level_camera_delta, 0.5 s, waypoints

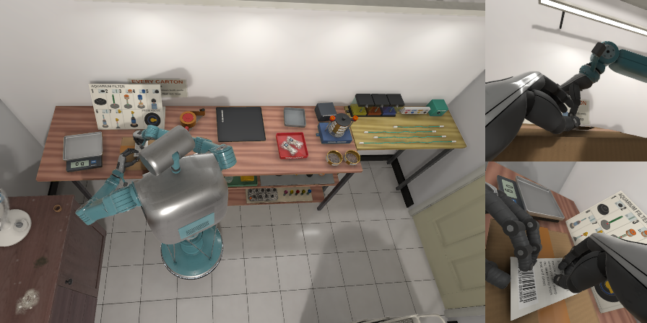R -459 1615 993, -6 100 -6, -79 -1 61, 11, tips 17 34 124, 21 60 125, 4 59 125. L -463 1595 910, 74 19 65, 29 78 -56, 20, tips 16 -28 125, 21 -62 126, 4 -63 125. Base. Camera 1734, 8 87 49, 100 -10 0

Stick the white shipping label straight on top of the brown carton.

R502507499499500499504t498499500i500500501m500506503 L501493473500500500497t499497500i500500500m500500500
